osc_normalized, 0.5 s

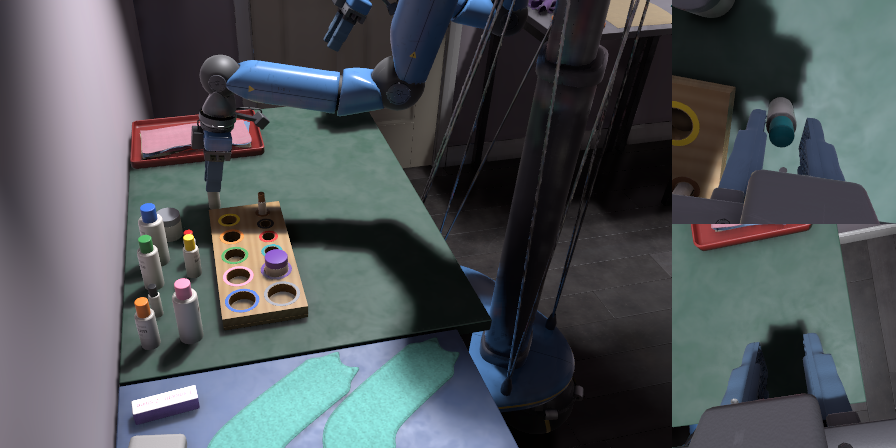R 415 -64 1006, 40 29 -87, 59 -81 0, 30. L 490 378 863, 14 10 -98, 59 -81 0, 28. Base. Camera -150 1286 1565, 30 -74 -60, -92 -38 1

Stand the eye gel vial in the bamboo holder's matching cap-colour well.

[0.000, 0.000, 0.000, 0.000, 0.000, 0.000, 0.35, 0.001, 0.000, -0.002, 0.000, 0.000, 0.000, 0.57, 0.000, 0.000, 0.000]
